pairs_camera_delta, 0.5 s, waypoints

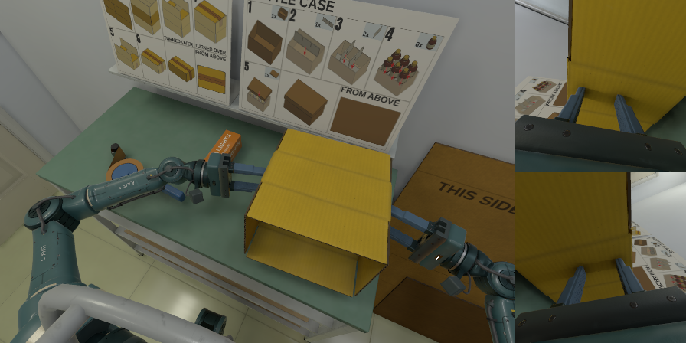R 283 104 561, -80 -46 37, 4 -67 -74, 50. L 7 20 624, 99 10 -4, -4 67 74, 50. Base. Camera 679, -1 -57 -82

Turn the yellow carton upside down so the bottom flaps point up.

R: position x=-28 y=-20 z=-40 rotation rx=-23.7 ry=-5.0 rz=+11.8 grip=-1 | L: position x=-3 y=-42 z=-23 rotation rx=-23.8 ry=-4.8 rz=+12.3 grip=+1 | base forward=+0 left=+0 turn_left=+0.0
